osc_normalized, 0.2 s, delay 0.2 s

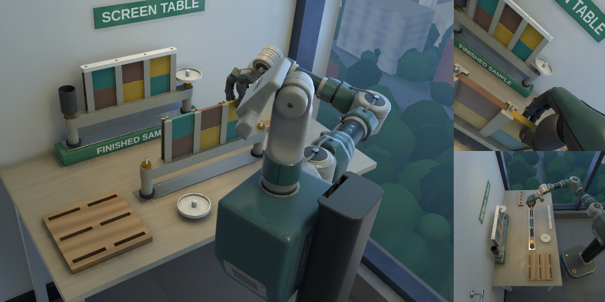R 505 -484 258, 4 0 -100, 96 -28 4, 12, tips 14 32 125, 24 60 126, 6 59 126, -10 43 56, -22 42 51. Base. Camera -298 678 1073, 47 -67 -58, -78 -62 7

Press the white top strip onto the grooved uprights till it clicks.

[-0.056, 0.006, 0.157, 0.002, 0.004, -0.001, 0.43, 0.002, -0.038, 0.000, 0.000, 0.040, 0.000, 0.000, 0.041, 0.000, 0.000, -0.010, 0.023, 0.003, -0.004, 0.014, 0.000, 0.000, 0.000]
